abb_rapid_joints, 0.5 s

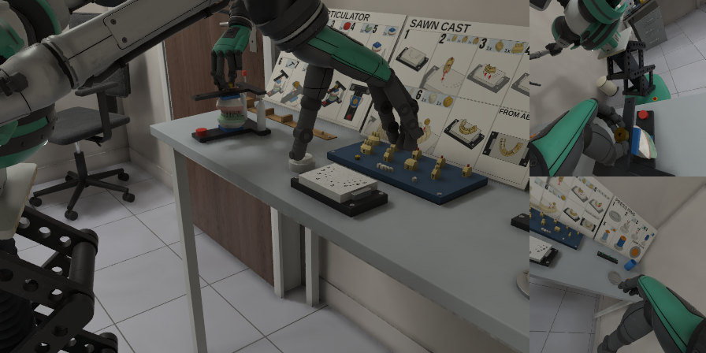R joints 83 87 -53 113 -100 75 -154, 497 -385 227, 1 0 -100, 100 0 1, 96, tips 15 -12 123, 21 106 124, 4 106 125, -13 107 122, -28 104 102. L joints -53 131 44 62 147 -102 -129, 495 365 130, 0 -2 -100, 67 74 -1, 19, tips 16 -26 124, 24 -61 125, 6 -60 125, -10 -43 56, -22 -42 51. Torso joints 209. Base. Camera 276 -902 428, 21 89 -39, 97 -25 -5
T_ROB_R: MoveAbsJ [83.3,86.8,-53.3,112.6,-99.5,75.5,-153.8], vmax, fine, tool0;
T_ROB_R: g_MoveTo 96.0;
T_ROB_R: Set_thumb [15.0,-12.0,123.1];
T_ROB_R: Set_index [21.1,105.7,124.2];
T_ROB_R: Set_middle [4.0,106.3,125.3];
T_ROB_R: Set_ring [-12.5,106.7,121.6];
T_ROB_R: Set_little [-28.1,104.4,102.2];
T_ROB_L: MoveAbsJ [-53.0,131.0,43.9,62.4,147.1,-101.6,-129.2], vmax, fine, tool0;
T_ROB_L: g_MoveTo 19.4;
T_ROB_L: Set_thumb [15.6,-26.3,124.3];
T_ROB_L: Set_index [24.1,-61.4,125.5];
T_ROB_L: Set_middle [6.2,-59.9,125.1];
T_ROB_L: Set_ring [-9.7,-42.9,55.8];
T_ROB_L: Set_little [-21.8,-41.6,50.6];
Set_torso [209.1];
Set_base [0.0,0.0,0.0];

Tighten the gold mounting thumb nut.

T_ROB_R: Set_thumb [14.9,-12.0,123.1];
T_ROB_L: MoveAbsJ [-52.9,131.0,43.8,62.2,146.8,-101.8,-128.9], vmax, fine, tool0;
T_ROB_L: g_MoveTo 5.4;
T_ROB_L: Set_thumb [15.5,-28.3,123.7];
T_ROB_L: Set_index [23.6,-60.5,125.0];
T_ROB_L: Set_middle [6.2,-59.6,124.6];
T_ROB_L: Set_ring [-9.9,-43.1,55.7];
T_ROB_L: Set_little [-21.0,-40.8,51.3];
Set_base [0.0,-0.1,0.0];
